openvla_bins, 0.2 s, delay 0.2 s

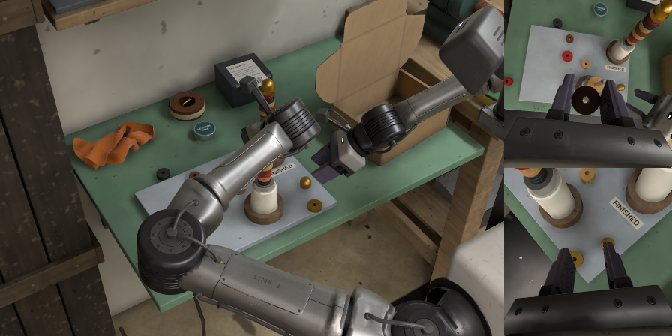R 152 0 1564, -69 50 52, 4 -69 72, 40. L 12 -60 1396, -34 9 94, 87 -35 35, 36. Base. Camera 1989, -1 -72 -69

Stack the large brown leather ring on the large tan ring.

128 128 128 128 128 128 108 129 127 129 128 128 128 72 128 128 128
